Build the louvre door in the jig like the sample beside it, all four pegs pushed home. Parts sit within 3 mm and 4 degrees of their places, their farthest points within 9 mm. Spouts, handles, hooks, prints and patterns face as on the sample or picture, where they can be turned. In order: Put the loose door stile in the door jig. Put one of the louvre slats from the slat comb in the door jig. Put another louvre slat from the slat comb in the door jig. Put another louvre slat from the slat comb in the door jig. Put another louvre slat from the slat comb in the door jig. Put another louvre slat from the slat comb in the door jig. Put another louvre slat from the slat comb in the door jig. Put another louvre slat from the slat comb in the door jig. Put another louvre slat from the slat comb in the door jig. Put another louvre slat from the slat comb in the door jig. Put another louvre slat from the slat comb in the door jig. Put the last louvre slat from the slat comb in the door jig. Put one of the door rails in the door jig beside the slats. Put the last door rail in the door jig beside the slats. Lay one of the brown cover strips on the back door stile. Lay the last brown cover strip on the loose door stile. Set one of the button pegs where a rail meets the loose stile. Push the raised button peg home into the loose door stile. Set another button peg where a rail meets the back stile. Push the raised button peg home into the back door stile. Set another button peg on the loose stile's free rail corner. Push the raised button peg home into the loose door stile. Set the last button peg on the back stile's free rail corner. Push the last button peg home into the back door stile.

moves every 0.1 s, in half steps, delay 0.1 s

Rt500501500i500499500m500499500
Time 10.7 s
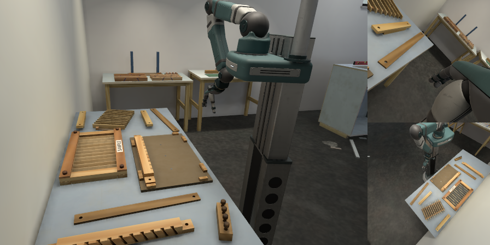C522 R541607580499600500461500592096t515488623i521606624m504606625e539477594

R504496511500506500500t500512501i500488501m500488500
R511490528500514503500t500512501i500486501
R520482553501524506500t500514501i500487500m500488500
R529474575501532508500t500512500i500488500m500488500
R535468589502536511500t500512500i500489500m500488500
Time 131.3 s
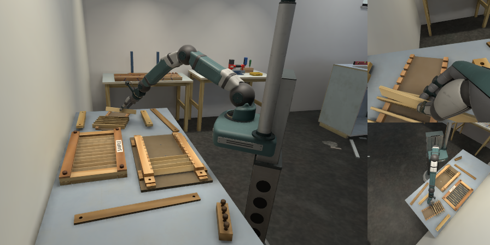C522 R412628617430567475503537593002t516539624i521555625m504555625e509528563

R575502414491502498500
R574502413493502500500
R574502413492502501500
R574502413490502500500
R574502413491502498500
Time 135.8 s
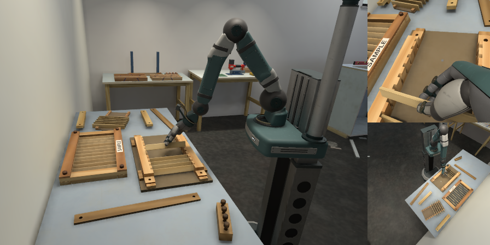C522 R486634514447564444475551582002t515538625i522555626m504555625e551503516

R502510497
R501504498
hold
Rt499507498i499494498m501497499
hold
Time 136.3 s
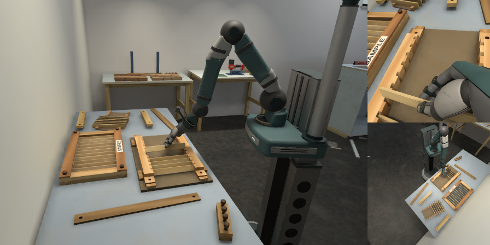C522 R486634513447564444474551582002t515538625i521555626m504555625e550504516

R501502498498504503500
R504504498497506508500
R505508496
R506512495
R505514494500498497500
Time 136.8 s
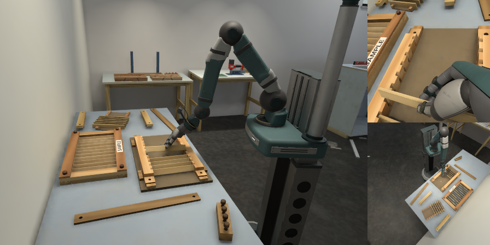C522 R487636512444561444475552582002t515538625i521554626m505555625e548506516

R502514491501498496500
R500516490499498494500
R502522487498498496500
R504526485498498496500
R504526485
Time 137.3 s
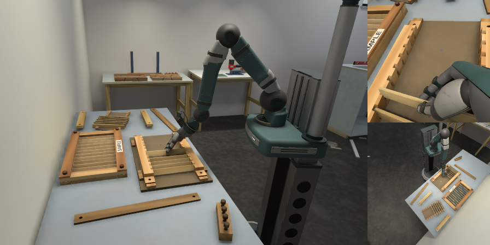C522 R487641510447563443475553581002t515538625i521554626m505555625e545509515

R501516488
hold
R500500500
hold
Rt500506498i500496498
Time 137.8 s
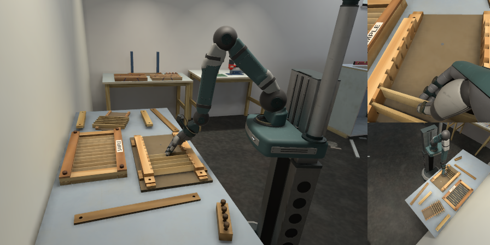C522 R487643508448563442475554581003t515538625i521555625m505555625e543510514

Rt500502500i500499500m500499500
Rt500499500i500501500m500501500
Rt500497500i500503500m500504500
Rt500495500i500505500m500506500
Rt500495499i500505500m500507500
Rt500498500
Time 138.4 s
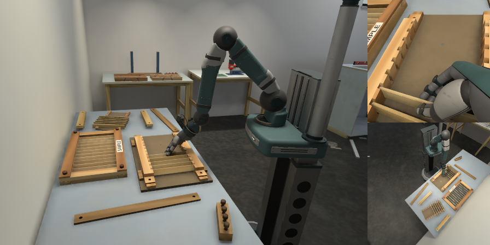C522 R487643508448563442475554581011t515533625i521559626m505558624e543510514

Rm499507501
R500500500
R497486508m499507502
R495468514
R495442514502500501500t500500499m500502501
R494428515502500501500m500497500
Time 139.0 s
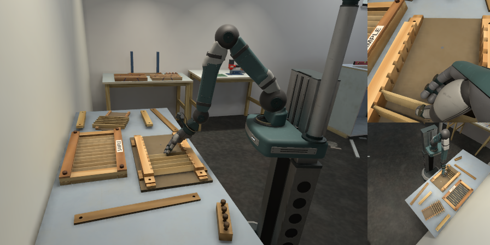C522 R487637511447563443475553581015t515533625i521561626m504565626e548506515

R475442539504506501500
R452470567504510501500
R436492584506512502500m500499500
R434500590505512504500
R436500594506512505500
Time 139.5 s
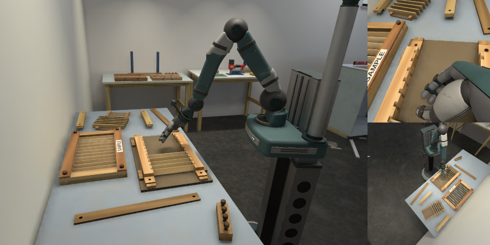C522 R476629524443564448480550584014t515533624i521561626m504562626e551504521

R435500596508510503500
R435500596508508503500
R435500596506508502500
R436500597506508502500
R436502597508508503500
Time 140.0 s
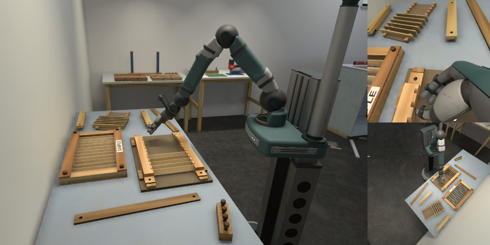C522 R457629550438565457486545588014t515533624i521561626m504561626e545512531

R435502596508506503500
R436500594508506503500
R436500594508504503500
R436500594508504503500
R435500596507504500500
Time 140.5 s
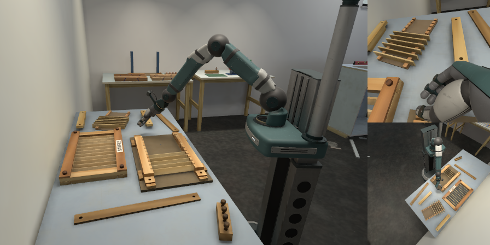C522 R442629572435566463488539591014t515533624i521561626m504561626e538524541

R435500596507504500500
R436500594508502503500
R436500594508502503500
R441502588508502503500
R447502580506502502500
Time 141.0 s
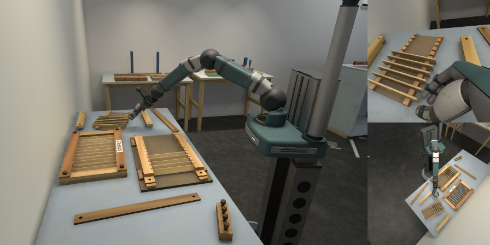C522 R425629595434568468490534594014t515533624i521561626m504561626e532543550

R460500560506500502500
R474500538
R488500519
hold
hold
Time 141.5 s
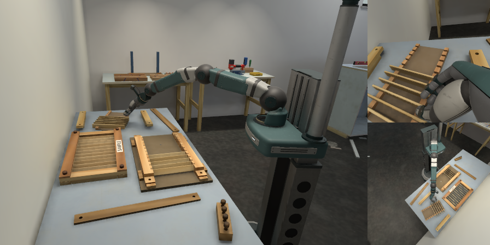C522 R417629606433569471490531595014t515533624i521561626m504561626e530555553

hold
B501500500
B509500496
B524500490
B540499482
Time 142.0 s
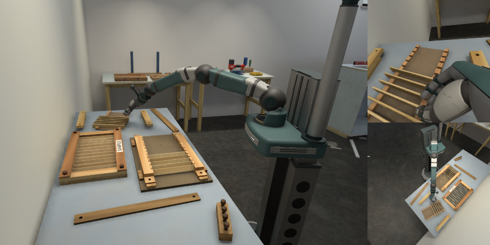C522 R415629608432568472491531595014t515533624i521561626m504561626e526555554

B552499477
R499502502 B557499475
B554499477
B545499479
R501498498 B531499486
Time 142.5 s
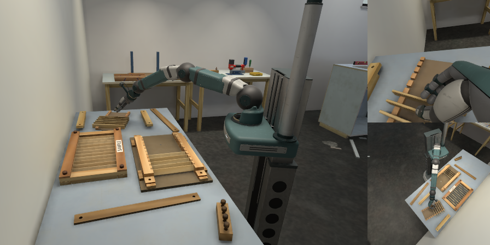C522 R396630625431569477499531595014t515533624i521561626m504561626e504555562

B514500494
hold
hold
hold
hold
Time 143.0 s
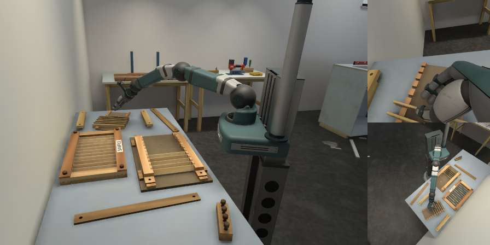C522 R395629627430568478500531595014t515533624i521561626m504561626e501555563

hold
hold
hold
hold
R502512501
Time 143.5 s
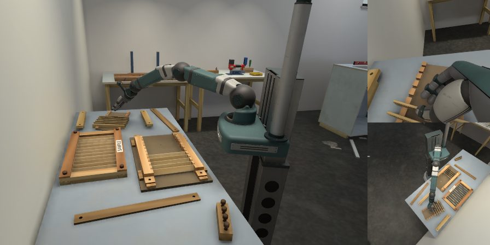C522 R394629627430568478500531595014t515533624i521561626m504561626e501555563

R500526503500500500500
R501542506
R499548504
R500542503
R500528500
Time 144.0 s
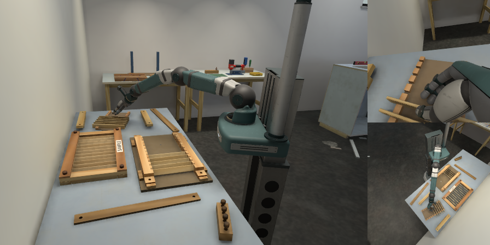C522 R394639628431569478500531595014t515533624i521561626m504561626e500563564

hold
R502504501
hold
hold
R501510498
